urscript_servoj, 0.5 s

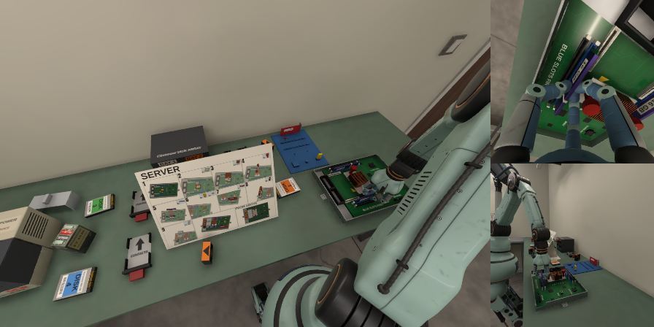R joints 57 34 113 10 30 -65, 239 -385 41, 1 -1 -100, 100 0 1, 0, tips 0 -8 144, 5 6 144, -4 6 145. Torso joints 300. Base. Camera 41 192 695, 59 -17 -79, -27 -96 0
servoj([0.9870, 0.5929, 1.9684, 0.1820, 0.5212, -1.1381])
rq_move(255)
set_thumb([0.000, -0.008, 0.144])
set_index([0.005, 0.006, 0.144])
set_middle([-0.004, 0.006, 0.145])
set_torso([0.300])
set_base([0.000, 0.000, 0.0000])

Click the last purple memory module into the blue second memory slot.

servoj([0.9882, 0.5947, 1.9695, 0.1890, 0.5227, -1.1453])
rq_move(164)
set_thumb([0.000, 0.026, 0.117])
set_index([-0.032, -0.018, 0.100])
set_middle([0.034, -0.019, 0.098])
